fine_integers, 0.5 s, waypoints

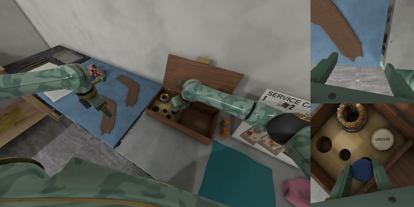R 539 -4 105, 29 23 -93, 64 -77 1, 36. L 354 339 188, 8 -2 -100, -41 -91 -2, 88. Base. Head 14 52. Camera 131 19 610, 60 16 -78, 25 -97 0
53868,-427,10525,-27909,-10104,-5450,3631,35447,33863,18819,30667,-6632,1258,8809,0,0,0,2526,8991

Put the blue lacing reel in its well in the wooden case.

53853,-630,9177,-27919,-10043,-5486,2649,33568,36312,17902,30766,-6801,396,8809,-1,-3,0,2526,8976
